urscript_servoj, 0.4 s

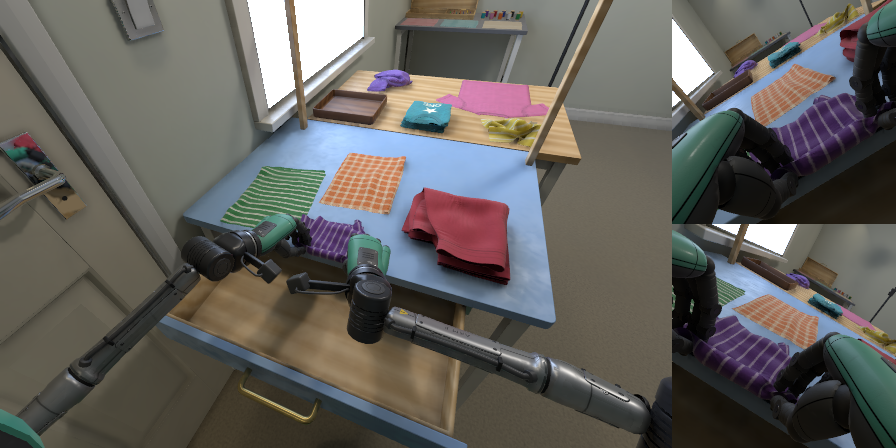R joints 57 16 -84 97 -12 -69 94, 527 100 795, 41 22 -88, 91 0 42, 0, tips 16 44 121, 21 57 125, 4 57 124, -13 55 122, -28 57 110. L joints 6 39 -11 111 39 -35 8, 543 214 794, 35 -26 -90, -89 20 -41, 0, tips 17 -43 122, 21 -58 125, 4 -58 125, -12 -55 122, -27 -57 109. Torso joints 222. Base. Head 14 36. Camera 150 22 1276, 69 20 -69, 24 -97 -4
servoj([0.9945, 0.2865, -1.4680, 1.6957, -0.2107, -1.2090, 1.6419]) # right
rq_move(255) # right
set_thumb([0.016, 0.044, 0.121]) # right
set_index([0.021, 0.057, 0.125]) # right
set_middle([0.004, 0.057, 0.124]) # right
set_ring([-0.013, 0.055, 0.122]) # right
set_little([-0.028, 0.057, 0.110]) # right
servoj([0.1083, 0.6772, -0.1851, 1.9287, 0.6881, -0.6175, 0.1474]) # left
rq_move(255) # left
set_thumb([0.017, -0.043, 0.122]) # left
set_index([0.021, -0.058, 0.125]) # left
set_middle([0.004, -0.058, 0.125]) # left
set_ring([-0.012, -0.055, 0.122]) # left
set_little([-0.027, -0.057, 0.109]) # left
set_torso([0.222])
set_base([0.000, 0.000, 0.0000])
set_head([0.2484, 0.6209])

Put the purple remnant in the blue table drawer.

servoj([0.9973, 0.2882, -1.4626, 1.7126, -0.2041, -1.2230, 1.6323]) # right
set_thumb([0.018, 0.055, 0.117]) # right
set_index([0.020, 0.049, 0.122]) # right
set_middle([0.004, 0.054, 0.123]) # right
set_ring([-0.013, 0.053, 0.122]) # right
set_little([-0.028, 0.055, 0.110]) # right
servoj([0.0922, 0.6729, -0.1686, 1.9529, 0.6657, -0.6247, 0.1629]) # left
set_thumb([0.017, -0.055, 0.117]) # left
set_index([0.020, -0.049, 0.122]) # left
set_middle([0.004, -0.053, 0.123]) # left
set_ring([-0.012, -0.053, 0.122]) # left
set_little([-0.027, -0.056, 0.109]) # left
set_base([0.000, 0.000, 0.0001])
